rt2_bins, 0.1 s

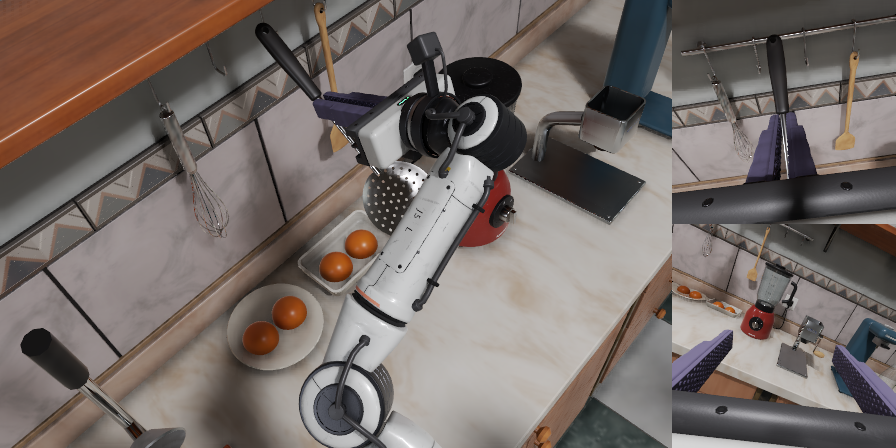R 437 -329 290, 67 74 -7, 73 -63 27, 128. L 614 459 525, 68 66 -33, 70 -72 0, 8. Camera -4 385 1017, 64 10 -76, 0 -99 -13

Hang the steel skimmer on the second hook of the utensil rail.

0 128 128 128 128 128 128 0 129 135 130 122 134 130 254
